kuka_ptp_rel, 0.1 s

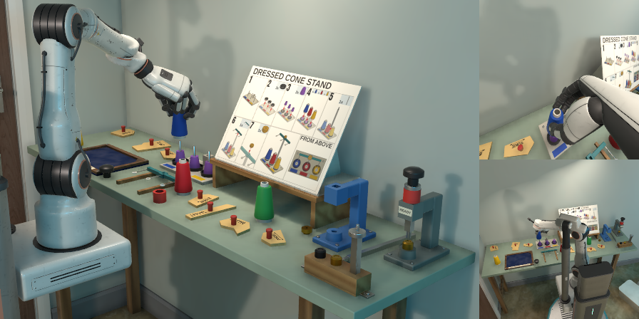R joints -38 -1 112 -64 58 107, 594 267 989, 35 32 -88, 67 -74 0, 32, tips 21 38 176, 33 91 178, 8 92 178, -15 61 79, -31 60 72. Torso joints 376. Base. Camera -618 -1506 1490, 61 74 -30, 77 -64 0

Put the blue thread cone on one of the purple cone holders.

PTP_REL {A1 0.07, A2 0.77, A3 1.37, A4 -1.03, A5 -1.66, A6 2.71}
GRIP(17.0)
